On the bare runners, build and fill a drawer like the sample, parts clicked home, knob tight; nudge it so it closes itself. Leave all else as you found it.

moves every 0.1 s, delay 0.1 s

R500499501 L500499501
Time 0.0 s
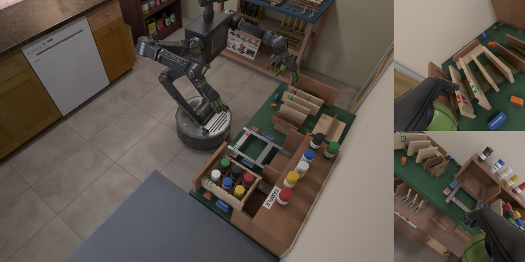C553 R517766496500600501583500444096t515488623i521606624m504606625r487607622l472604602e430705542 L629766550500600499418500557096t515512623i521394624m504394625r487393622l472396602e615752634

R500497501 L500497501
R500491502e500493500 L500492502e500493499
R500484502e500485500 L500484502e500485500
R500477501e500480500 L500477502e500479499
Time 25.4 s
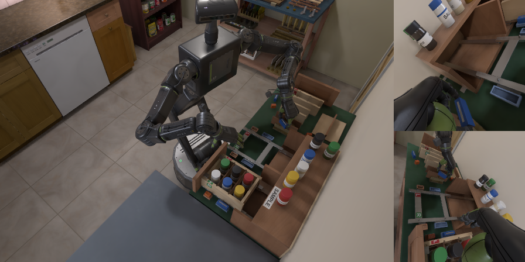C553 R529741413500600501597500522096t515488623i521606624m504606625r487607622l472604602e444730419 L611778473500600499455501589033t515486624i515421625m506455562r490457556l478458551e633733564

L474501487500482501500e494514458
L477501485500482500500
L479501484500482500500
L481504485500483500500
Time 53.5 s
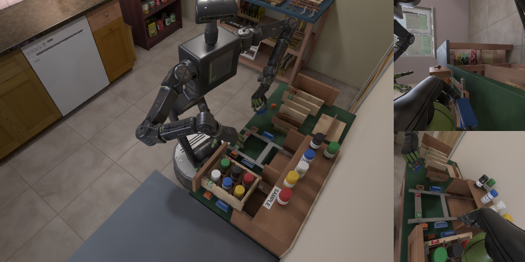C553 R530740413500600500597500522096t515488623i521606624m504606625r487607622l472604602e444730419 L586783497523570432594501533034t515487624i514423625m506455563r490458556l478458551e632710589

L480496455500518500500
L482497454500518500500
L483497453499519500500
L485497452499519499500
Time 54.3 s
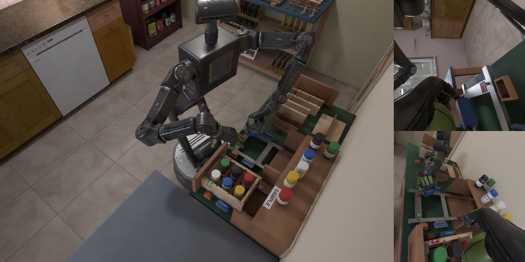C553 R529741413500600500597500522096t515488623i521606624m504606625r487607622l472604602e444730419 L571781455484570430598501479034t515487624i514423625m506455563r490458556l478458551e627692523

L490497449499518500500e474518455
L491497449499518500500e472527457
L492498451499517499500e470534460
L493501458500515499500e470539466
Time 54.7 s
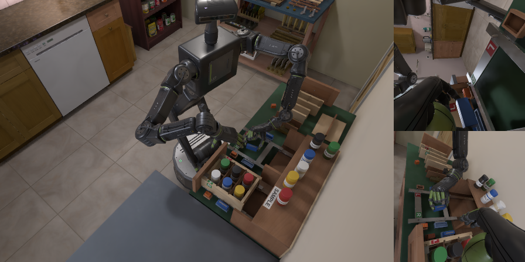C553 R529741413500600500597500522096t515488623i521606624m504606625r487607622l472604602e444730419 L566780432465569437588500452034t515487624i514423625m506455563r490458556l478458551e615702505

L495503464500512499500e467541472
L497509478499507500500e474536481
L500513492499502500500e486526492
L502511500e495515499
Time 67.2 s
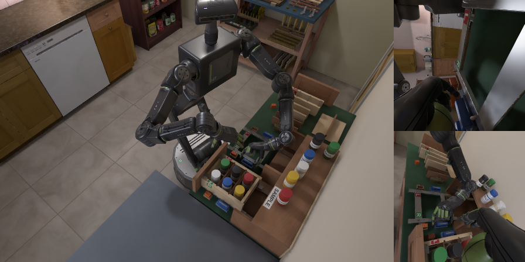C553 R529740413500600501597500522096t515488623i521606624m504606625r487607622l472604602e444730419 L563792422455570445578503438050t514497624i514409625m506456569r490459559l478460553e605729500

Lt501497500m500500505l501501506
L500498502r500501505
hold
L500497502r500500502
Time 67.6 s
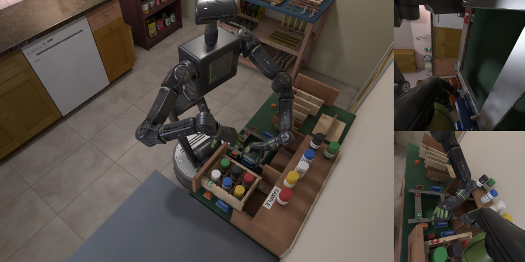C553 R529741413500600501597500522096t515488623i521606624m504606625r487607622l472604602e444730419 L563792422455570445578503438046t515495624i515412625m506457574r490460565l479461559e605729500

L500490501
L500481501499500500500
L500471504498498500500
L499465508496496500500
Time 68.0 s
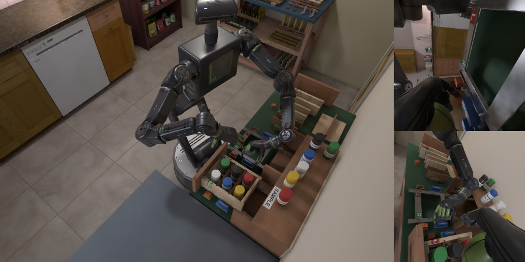C553 R529741413500600501597500522096t515488623i521606624m504606625r487607622l472604602e444730419 L563785422455570444579502439046t515495624i515412625m506457574r490459566l479461559e609725502

L498467513492491500500
L497474517489487500500
L498481523489486500500
L499485528489485499500
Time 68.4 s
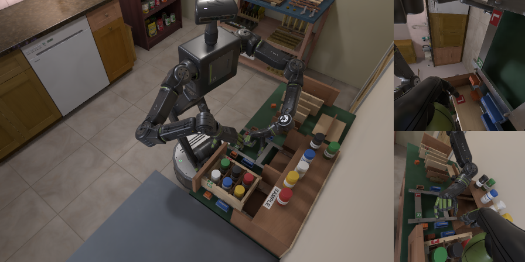C553 R529740413500600501597500522096t515488623i521606624m504606625r487607622l472604602e444730419 L562773428467561428588494454046t515495624i515412625m506457574r490459566l479461559e623717516

L502487536491484498500
L505487545494484497500
L509488552497485497500
L511489554499486497500
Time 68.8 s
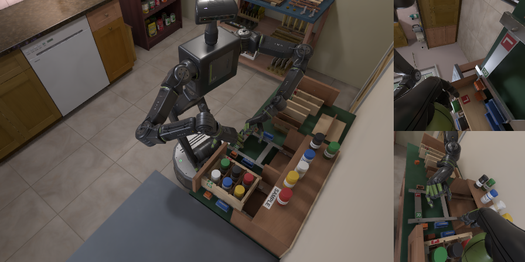C553 R529741413500600501597500522096t515488623i521606624m504606625r487607622l472604602e444730419 L566768445488555417596486477046t515494624i515412625m506457574r490459566l479461559e633704534

L512491554501487496500
L513493551502488496500
L511495541502490497500
L508497531502493498500
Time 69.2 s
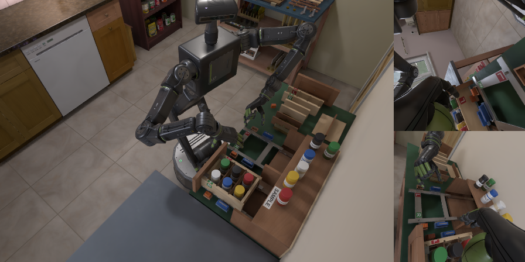C553 R529740413500600501597500522096t515488623i521606624m504606625r487607622l472604602e444730419 L572765466506557418598481494046t515494624i515412625m506457574r490459566l479461559e632684546

L507498526502494498500
L508497525502494497500e500491520
L509498522503495498500e504502526
L508499519504497499500e505507526
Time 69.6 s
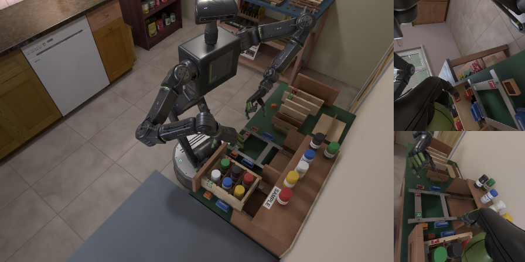C553 R529741413500600501597500522096t515488623i521606624m504606625r487607622l472604602e444730419 L576765476515559421598478502046t515494624i515412625m506457574r490459566l479461559e632680554

L508500517504498500500e504507525
L508500516504498500500e503507525
L508500516504497500500e502508525
L507499517504497500500e500508525
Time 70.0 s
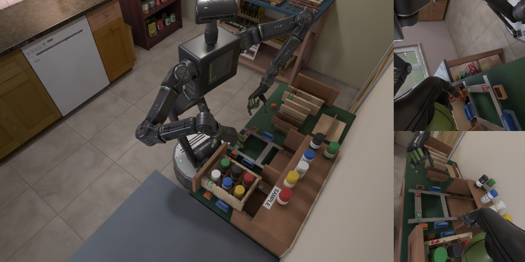C553 R529740413500600501597500522096t515488623i521606624m504606625r487607622l472604602e444730419 L579765483518563425598478505046t515494624i515412625m506457574r490459566l479461559e634684566

L507500516505498500500e500508524
L508502514506499500500e499507519
L508502512506500501500e499505516
L509502511506500502500e498504515
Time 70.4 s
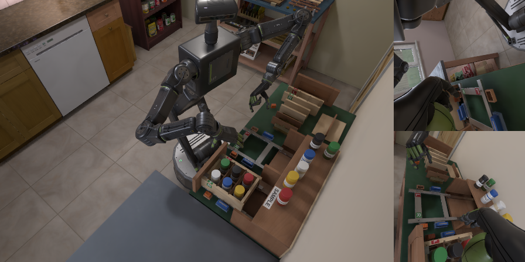C553 R529740413500600501597500522096t515488623i521606624m504606625r487607622l472604602e444730419 L583766489519569430598479505046t515494624i515412625m506457574r490459566l479461559e633687575

L508501511506500502500e498504514
L508501512507500502500e498507515
L513502516509499502500e497516521
L520505523514499504500e496524527
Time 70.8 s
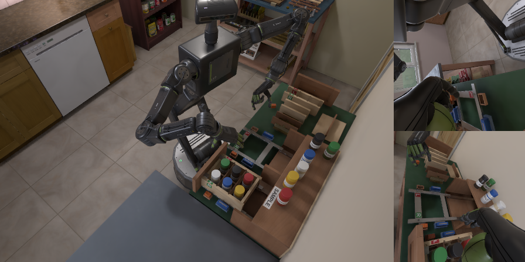C553 R529741413500600501597500522096t515488623i521606624m504606625r487607622l472604602e444730419 L587767494517577438598481504046t515494624i515412625m506456574r490459566l479461559e632691583

L525507528517499505500e495524527
L526507529518499506500e495521520
L527508529519499506500e497515514
L527508529519499505500e498511508
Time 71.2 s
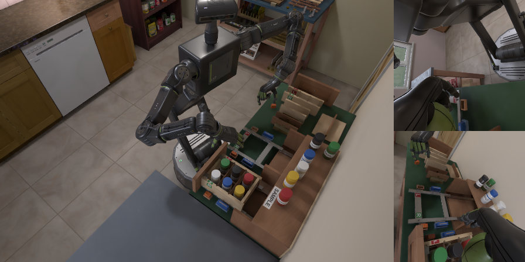C553 R529740413500600501597500522096t515488623i521606624m504606625r487607622l472604602e444730419 L598771507510591460599489501046t515494624i515412625m506456574r490459566l479461559e630700593

L527508529519499505500e499510505
L527508529519498505500e500511501
L527511529519498505500
L526517528518499505500
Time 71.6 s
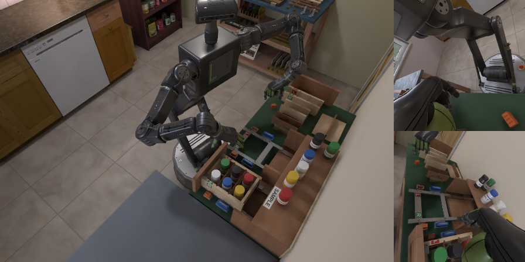C553 R529740413500600501597500522096t515488623i521606624m504606625r487607622l472604602e444730419 L609775520503599486600498501046t515494624i515412625m506456574r490459566l479461559e630704595

L521524522515500504500
L512532513509500502500e506509488
L505532506504500500500
L501526503
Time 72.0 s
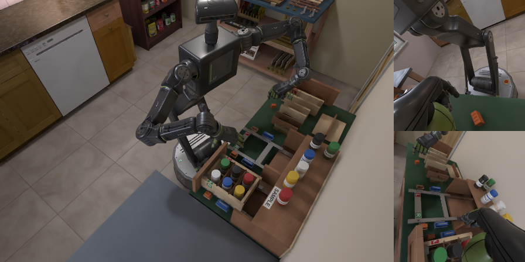C553 R530741413500600501597500522096t515488623i521606624m504606625r487607622l472604602e444730419 L615788527498600500600502501046t515494624i515412625m506456574r490459566l479461559e632708590

L500515501
hold
hold
L499499500
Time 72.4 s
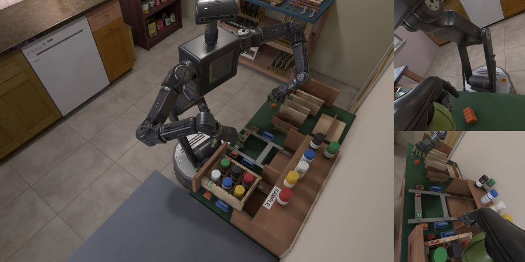C553 R530740413500600500597500522096t515488623i521606624m504606625r487607622l472604602e444730419 L616792527499600501600501501046t515494624i515412625m506456574r490459566l479461559e633708588

hold
L499502500500499500500t500493500i500506500
L499506500500498500500
L498510500500498499500i500506500
L498513500t500496500i500506500
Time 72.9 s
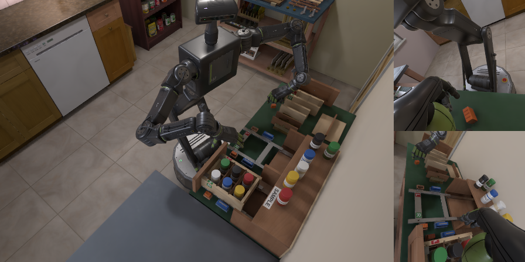C553 R529740413500600500597500522096t515488623i521606624m504606625r487607622l472604602e444730419 L615794527499600501600501503037t515489624i515417625m506457574r490459566l479461559e633709587

L499513500500499500500t500496500i500505500
L499510501i500505500
L499506501t500497500i500505500
Lt500496500i500505500
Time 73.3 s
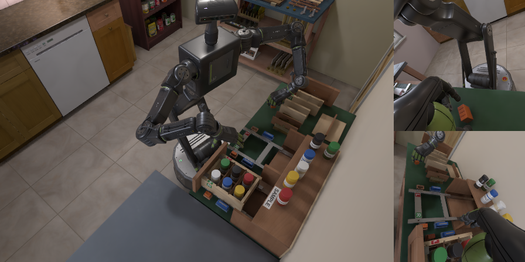C553 R530740413500600500597500522096t515488623i521606624m504606625r487607622l472604602e444730419 L615799527499600501600501504031t515485624i515423625m506456574r490459566l479461559e633711586

Li500505500
Lt500496500i500504500
Lt500497500i500504500
Lt500496500i500504500
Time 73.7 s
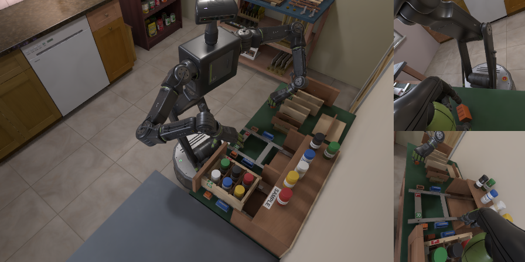C553 R530740413500600500597500522096t515488623i521606624m504606625r487607622l472604602e444730419 L615800527499600501600501504022t515480624i515429625m506457574r490459566l479461559e633711586

Li500504500
Lt500497500i500504500
Lt500497500i500504500
Lt500497500i500504500
Lt500497500i500504500
Lt500497500i500505500
Li500504499
Lt501487497i502513496m500500498r500500498l500499498
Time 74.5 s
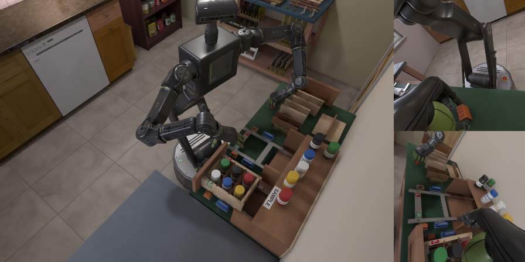C553 R530740413500600500597500522096t515488623i521606624m504606625r487607622l472604602e444730419 L615800527499600501600501504015t515476624i515435626m506457574r490459566l479461559e633711586

L500495501t502478494i504521492m500500497r500500497l501500497
L500488500t502475492i504523491m500500497
L494482493499503500500t502474492i504524491m500500497r500500497l501499497
L485480481499508500500m500500497r500500497l501500498
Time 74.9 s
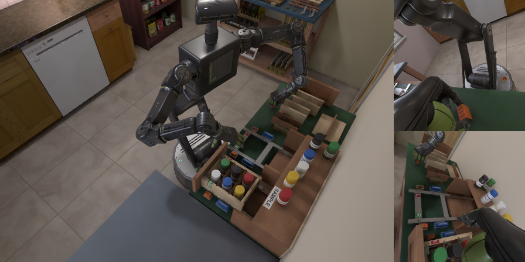C553 R530740413500600500597500522096t515488623i521606624m504606625r487607622l472604602e444730419 L615797527499600501600501504012t515474624i515437625m507456571r490460563l479461557e633710586

L476481470500512500500m500500497l500500498e510493465
L471485462500514500500m500500497r500499497l500500498e511493452
L469487458500516500500e509496445
L468488459500516500500m500500497r500499497l500499498e504497442
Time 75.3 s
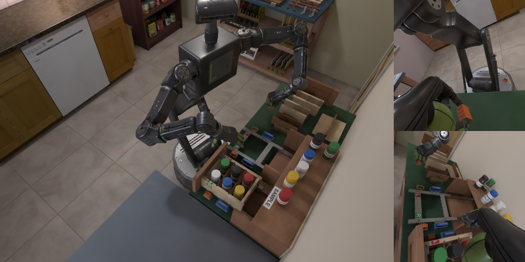C553 R530740413500600500597500522096t515488623i521606624m504606625r487607622l472604602e444730419 L605789513499600500599501485012t515474624i515437625m507456567r490459560l479460554e637707568

L468487460499516500500e499496440
L468487460499516500500m500500497r500499498l500499498e495496442
L468487460499516500500e490498442
L468488460500516500500e485500441
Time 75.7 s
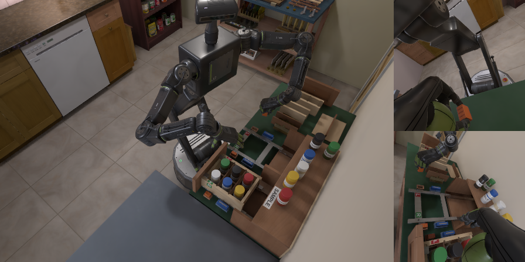C553 R529740413500600500597500522096t515488623i521606624m504606625r487607622l472604602e444730419 L591784495499600500592501462012t515474624i515437625m507456564r490458557l478459552e635706543

L470490461500516500500t503475492m500499499r500499499l500499499e481502444
L472494463499515501500e478502449
L480502474499511501500
L490509489
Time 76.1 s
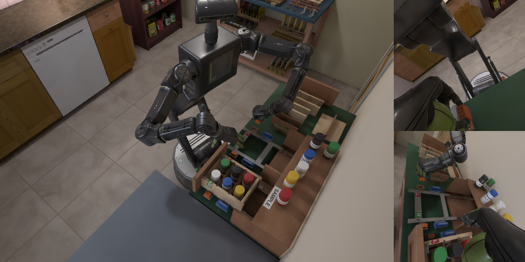C553 R529741413500600501597500522096t515488623i521606624m504606625r487607622l472604602e444730419 L579782478499600501581501442013t515474624i515437625m507455563r490457556l478458551e627707521

L498511500
L501507503
hold
hold
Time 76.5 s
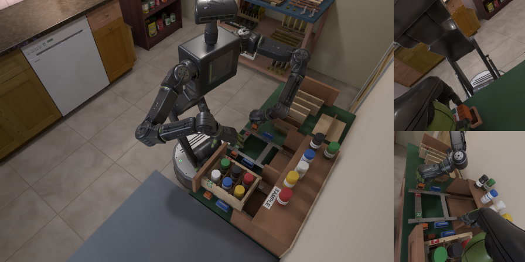C553 R529740413500600500597500522096t515488623i521606624m504606625r487607622l472604602e444730419 L578785477499600500580501440013t515474624i515437625m507455563r490457556l478458551e627709520

hold
L501503501501500499500
L502507501501499498500
L501508502501499499500
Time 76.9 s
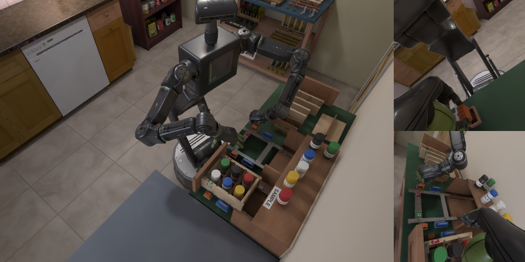C553 R529741413500600501597500522096t515488623i521606624m504606625r487607622l472604602e444730419 L578786477500600501580501440013t515474624i515437625m507455563r490457556l478458551e626710520

L501506501
L500506501
L500505501
hold
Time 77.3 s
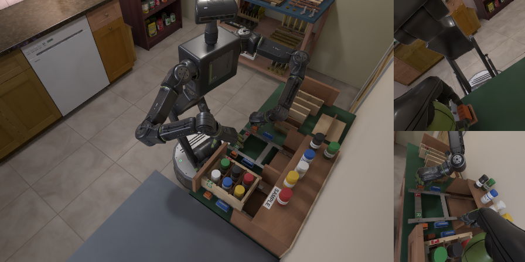C553 R529741413500600501597500522096t515488623i521606624m504606625r487607622l472604602e444730419 L578790477500600502581501441013t515474624i515437625m507455563r490457556l478458551e626712519

hold
hold
L500503502t505464485i507534483
L500507502t505459480i508539478
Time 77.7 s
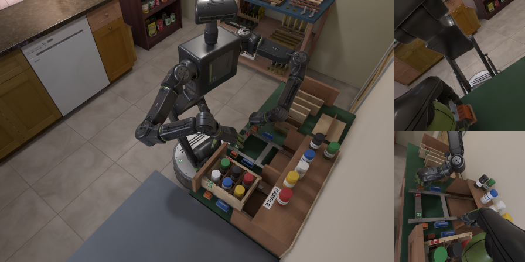C553 R529741413500600501597500522096t515488623i521606624m504606625r487607622l472604602e444730419 L578790477500600502581501441013t515474624i515437625m507455563r490457556l478458551e626712519

L500510502t506457479i509541477e498504497
L500513502e497505496
L500516503t505458480
L500519503
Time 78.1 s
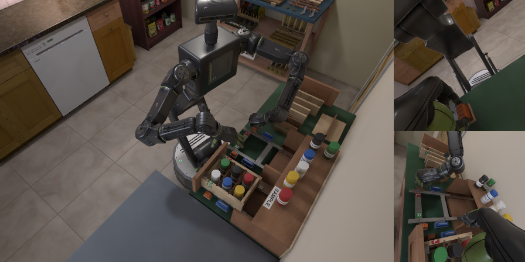C553 R529740413500600500597500522096t515488623i521606624m504606625r487607622l472604602e444730419 L578792477500600501581500441011t516472624i515436625m507455563r490457556l478458551e625713519

L500518503
hold
L500513503
L500507503
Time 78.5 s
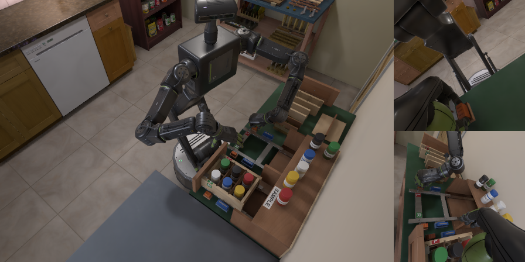C553 R529741413500600501597500522096t515488623i521606624m504606625r487607622l472604602e444730419 L578792477500600501581500441011t516472623i515436625m507455563r490457556l478458551e625713519

L500502503
L500498503
L499498503
hold
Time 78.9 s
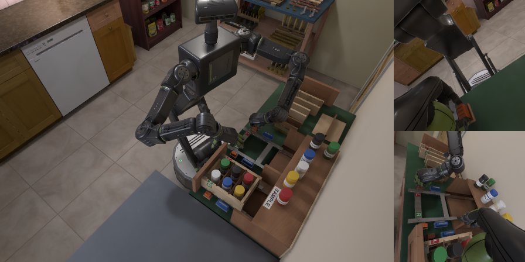C553 R529741413500600501597500522096t515488623i521606624m504606625r487607622l472604602e444730419 L578791477500600502581501441011t516472624i515436625m507455563r490457556l478458551e626713519

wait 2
Lt503467487i506533485
Lt501488497i502512497
Lt500501500i500499500
Lt500502500i499496500
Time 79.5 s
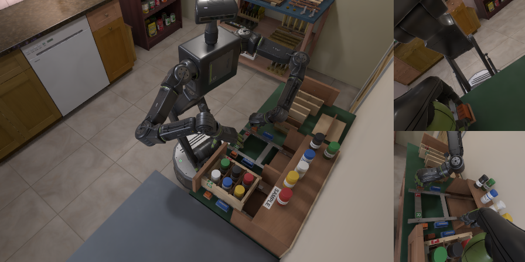C553 R529740413500600501597500522096t515488623i521606624m504606625r487607622l472604602e444730419 L578791477500600502581501441014t515474624i515436625m507455563r490457556l478458551e626713519

L500499502t500504500i500494500
Lt500507500i500490500m500501505r500501502l501501504
Lt500507500i500493500m500502507r500502506l500501503
Lt500504500m499501509r500501505l501502506
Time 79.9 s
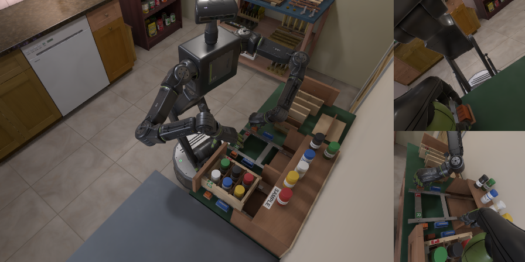C553 R529741413500600501597500522096t515488623i521606624m504606625r487607622l472604602e444730419 L578791477500600502581501441024t515481624i515427625m507456567r490458558l478459553e626713519

Lt499500500r500501503l500501503
Lt500498500m500499504r500500502
Lr500500502l500500502
Lm500500502r500500502
Lr500500502
